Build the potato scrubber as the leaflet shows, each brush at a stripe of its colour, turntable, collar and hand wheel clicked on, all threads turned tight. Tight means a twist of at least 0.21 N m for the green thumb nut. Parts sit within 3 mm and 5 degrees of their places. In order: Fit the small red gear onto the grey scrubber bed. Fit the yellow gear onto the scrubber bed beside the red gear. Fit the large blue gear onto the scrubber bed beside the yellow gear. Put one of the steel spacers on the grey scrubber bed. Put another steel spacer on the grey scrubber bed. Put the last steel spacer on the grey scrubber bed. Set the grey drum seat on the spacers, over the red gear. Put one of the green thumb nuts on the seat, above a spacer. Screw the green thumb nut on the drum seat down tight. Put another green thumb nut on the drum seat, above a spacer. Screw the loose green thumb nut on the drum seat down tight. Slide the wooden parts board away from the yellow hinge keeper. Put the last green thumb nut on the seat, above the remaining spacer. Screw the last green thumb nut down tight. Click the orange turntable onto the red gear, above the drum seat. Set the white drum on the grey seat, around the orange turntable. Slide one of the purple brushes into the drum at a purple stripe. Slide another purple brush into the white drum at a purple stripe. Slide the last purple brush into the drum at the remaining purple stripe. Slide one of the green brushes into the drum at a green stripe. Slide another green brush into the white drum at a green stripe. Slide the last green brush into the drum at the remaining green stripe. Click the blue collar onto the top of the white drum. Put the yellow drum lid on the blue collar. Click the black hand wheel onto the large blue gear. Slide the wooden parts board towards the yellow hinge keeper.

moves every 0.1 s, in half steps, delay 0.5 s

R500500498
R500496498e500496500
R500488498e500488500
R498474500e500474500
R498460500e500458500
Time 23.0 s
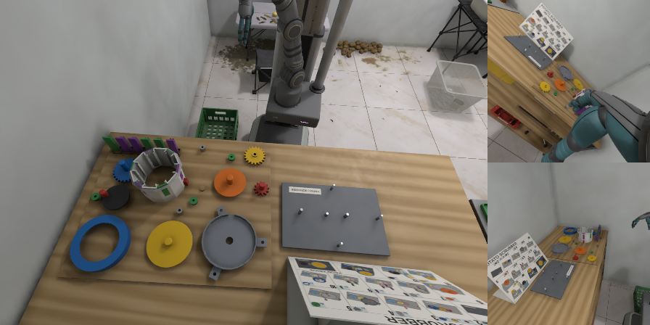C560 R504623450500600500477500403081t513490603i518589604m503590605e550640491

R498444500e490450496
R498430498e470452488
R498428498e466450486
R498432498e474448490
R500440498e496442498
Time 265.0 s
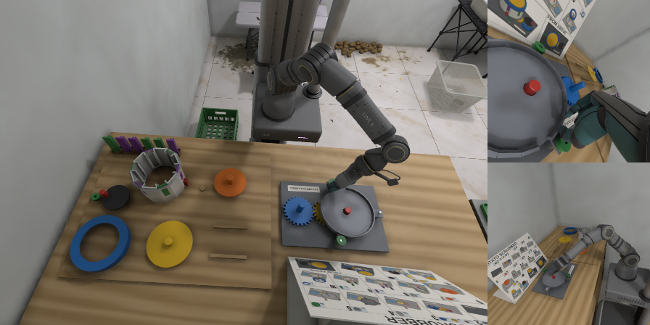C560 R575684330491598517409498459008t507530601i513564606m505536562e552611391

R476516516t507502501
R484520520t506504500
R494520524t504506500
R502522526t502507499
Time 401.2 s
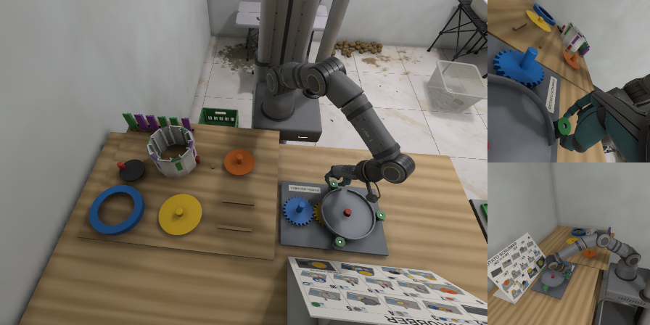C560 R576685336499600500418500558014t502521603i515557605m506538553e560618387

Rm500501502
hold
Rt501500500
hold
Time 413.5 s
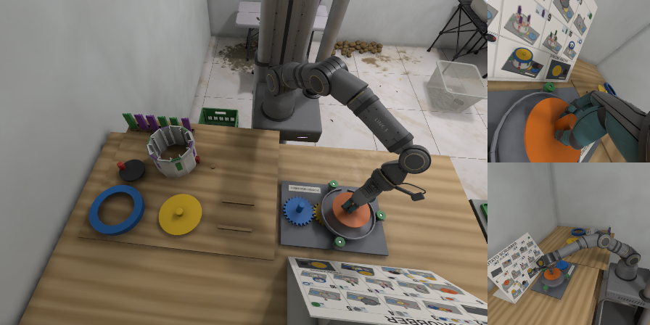C560 R582676311500600500408500461016t512523604i520552605m505552605e561618387

R498510502
R498510502
R498512502
R498512500
R498512500
R498512500
hold
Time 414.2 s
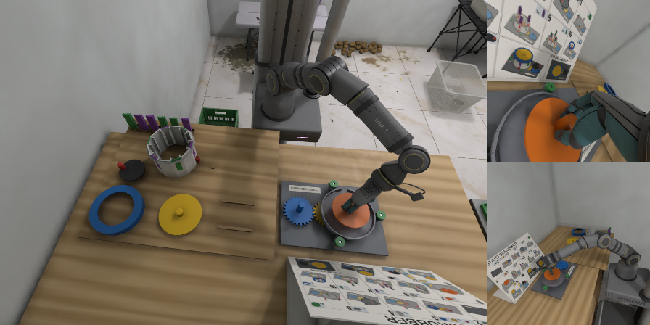C560 R582677310499600499408499461016t512523604i520552605m505552605e562618388

hold
hold
hold
hold
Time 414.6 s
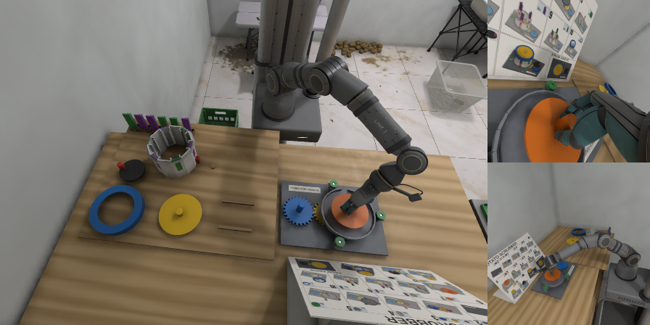C560 R582679311499600499408498461016t512523604i520552605m505552605e562618387

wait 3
R496512500
R496524500
R496534500
R498542500
R498542500
hold
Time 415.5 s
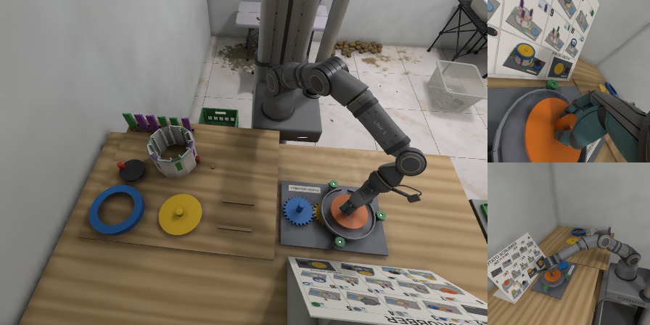C560 R582680311499600499408498461016t512523604i520552605m505552605e562619387

R498540500
hold
hold
R498526500t501510498i499494499m500496499
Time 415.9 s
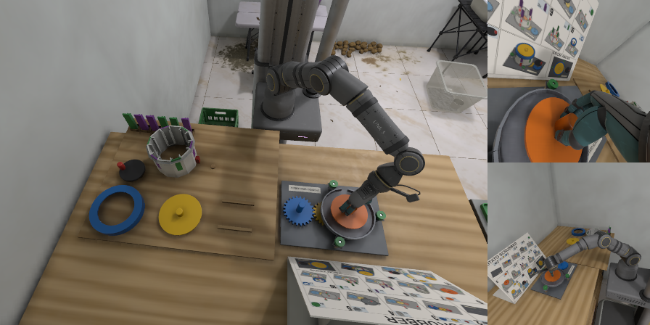C560 R582681311500600497408498461016t512523604i520552605m505551605e562618387

R498512500t500501500i500500501m500499500
R498500500t500499500i500501500m500501500
R500490500t500498500i500502500m500502500
R500488500t500498500i500503500m500503500
Rt500498500i500503500m500503500
Rt500492500i500511500m500510500
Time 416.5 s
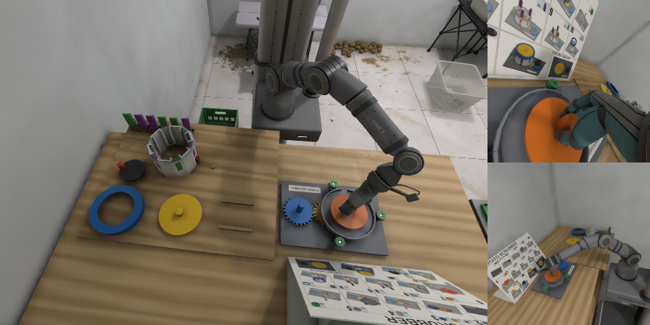C560 R582681311500600497408499461016t512523604i520552605m505551605e562618387

Rt500491500i500512500m500512500
Rt500494500
hold
hold
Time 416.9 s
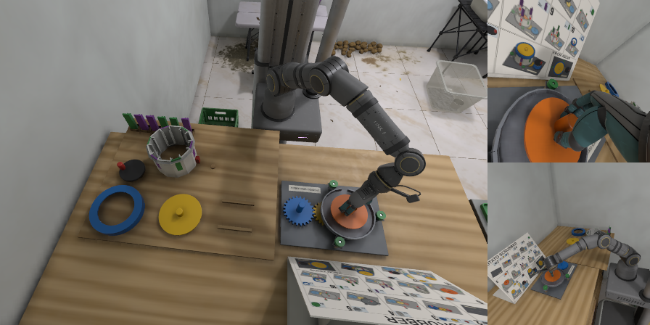C560 R582680311499600499408499461021t512520604i520554605m505553605e562619387

R498474500
R498450500
R498428502
R498424502
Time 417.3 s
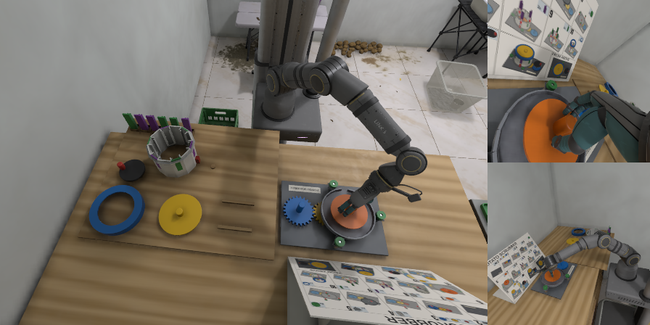C560 R582679311499600499408498461041t512512604i520565605m505565605e562618388

R498444502
R498466500
hold
hold
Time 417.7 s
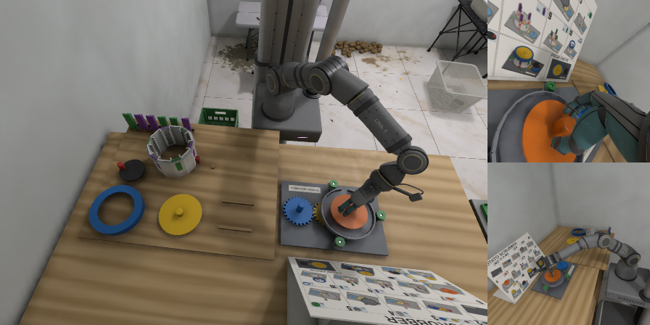C560 R582677311499600499408498461042t512512604i520566605m505566605e562618388

hold
Ri500501500
Rt500495501i500507499m500503500
Rt500481500i499522496m500515499
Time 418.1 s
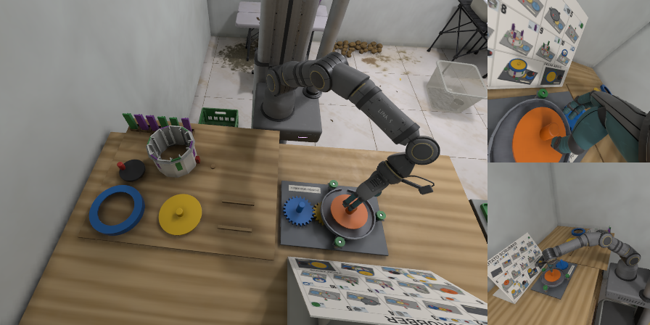C560 R582667311499600499408498461042t512512604i520566605m505566605e562616389

Rt500467493i498535490m499527496
Rt500464486i498536485m499534490
Rt500473485i498525487m498531488
Rt501485489m499521489
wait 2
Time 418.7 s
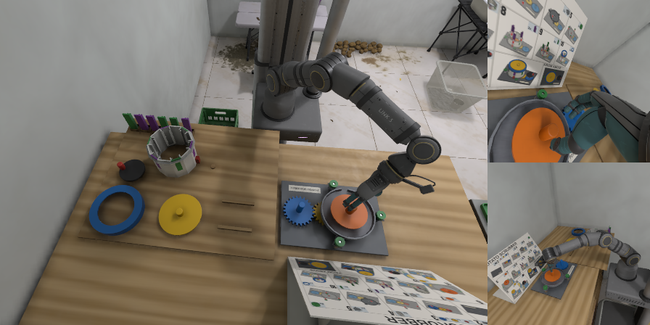C560 R582667311499600499408498461052t512507605i520573605m505570605e562617389

R472492510500504500500t500502502i500497502m500496503
R446486520500510500500t500509507i500492507m500490508e464466518
R408482535500518500500t500512509i500488509m500488509
R380482545500524500500i500489508m500488508
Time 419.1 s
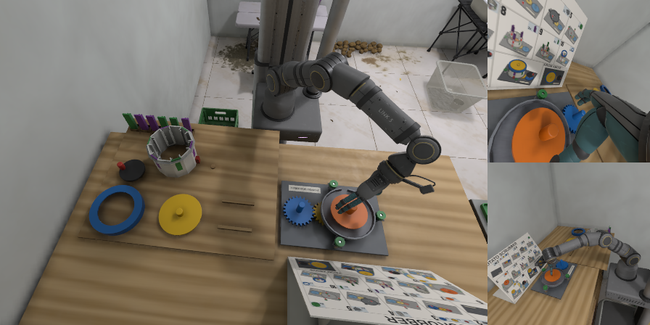C560 R582667311499600499408498461081t513470591i518609590m504608593e562617389

R362486553500528500500t500506504i500488507m500494503
R354486557500530500500t500503502i500495503m500495503
R350488559502532500500t500504502i500496503m500496503
R350488559502532500500t500505502i500498501
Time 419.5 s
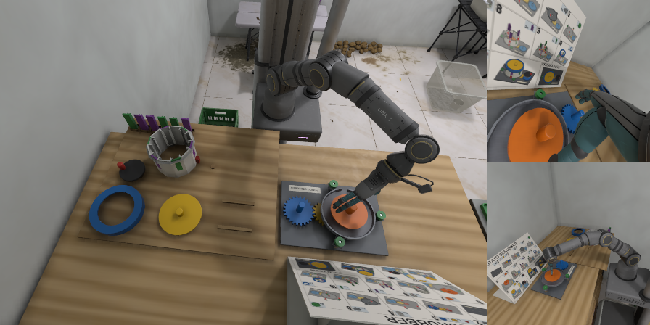C560 R580666312499600499407498462081t513471592i518607592m504607594e560615390

R350490559502532500500t500510503i500490503m500494501
R350490559500532500500t500496498i500498501m500499500
R350492559500532500500t500500501i500501500
R350492559500532500500t500519504i500490503m500494502
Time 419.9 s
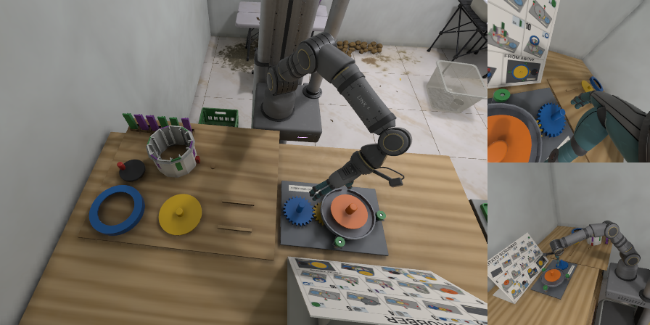C560 R561664319499600498403498475081t513482599i518594601m504596601e551605398

R350492559502532500500t499500500i500502499m500501500
R350492559502532500500t500499499
R350492559502532500500
R350494559500530500500i500503499
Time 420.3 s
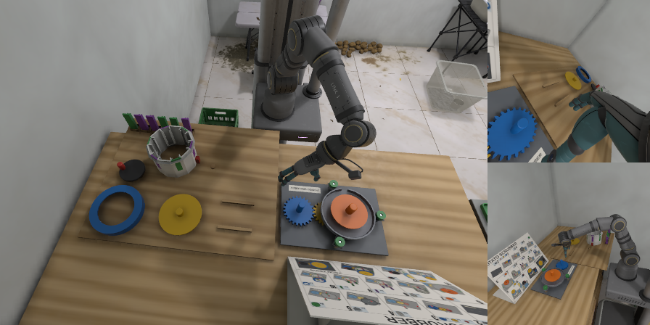C560 R539662328499600499400499491081t513488602i518588604m504591604e544599407

R350494559500530500500
R350496559500530500500t500499500
R350496557500532500500
R350496557500532500500
